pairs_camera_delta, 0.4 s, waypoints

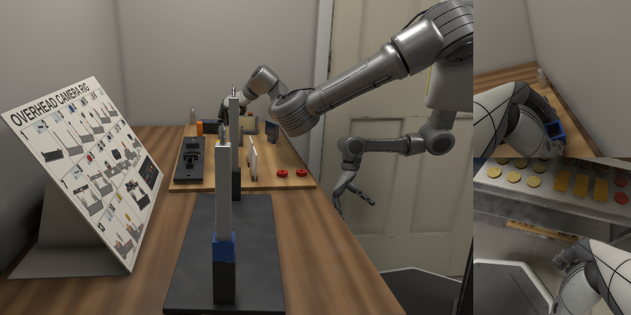R 426 191 1339, 52 85 -7, -81 52 28, 104, tips 9 -10 133, 25 112 135, 7 113 135, -11 113 131. L -12 -146 1455, 1 68 73, 100 1 -2, 24, tips 15 -30 134, 26 -70 135, 6 -70 135, -11 -44 65. Base. Camera 1177, 0 -94 -33

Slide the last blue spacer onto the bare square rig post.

R: thumb thumb_x=+0 thumb_y=+0 thumb_z=+0 index index_x=+0 index_y=+0 index_z=+0 ring ring_x=+0 ring_y=+0 ring_z=+0 | L: position x=+0 y=-13 z=-7 grip=-15 thumb thumb_x=+2 thumb_y=-21 thumb_z=-7 index index_x=-2 index_y=+11 index_z=-4 middle middle_x=+0 middle_y=+9 middle_z=-4 ring ring_x=+0 ring_y=-2 ring_z=-4 | base forward=+0 left=+0 turn_left=+0.0
